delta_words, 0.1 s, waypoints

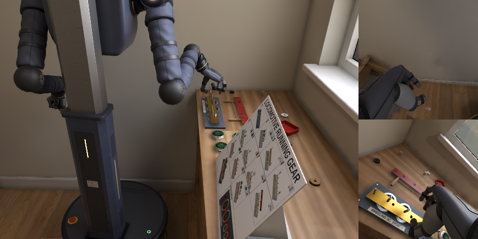R 161 560 1257, 0 100 -1, 100 0 0, 32, tips 17 15 113, 15 81 116, 7 43 74, -10 40 66, -21 39 60. L -590 712 1340, 0 100 0, 59 0 -81, 10, tips 15 -29 124, 15 -64 126, 6 -44 74, -10 -40 66, -22 -39 59. Base. Camera 1418, 0 49 87, 100 -1 0

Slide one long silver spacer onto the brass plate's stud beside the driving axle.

R right 0 tipaway 0 open 38t501474511i500524508m500500499r500500500l500500500 L right 0 tipaway 0t500500500i500500499m500500498r500500500l500500500 B500500500
